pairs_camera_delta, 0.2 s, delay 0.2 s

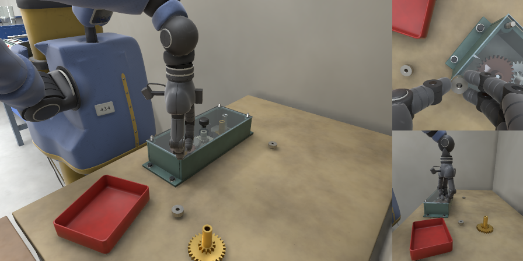R -37 41 669, -1 88 48, 10 -47 87, 17, tips 0 -21 176, 15 19 178, -15 19 178. Base. Camera 1283, 0 -88 -48

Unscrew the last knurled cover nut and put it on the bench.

position x=+2 y=-1 z=+0 rotation rx=+0.4 ry=-39.9 rz=-22.0 grip=-15 thumb thumb_x=+0 thumb_y=+10 thumb_z=-4 index index_x=+0 index_y=-7 index_z=-2 middle middle_x=+0 middle_y=-10 middle_z=-3 | base forward=+0 left=+0 turn_left=+0.0
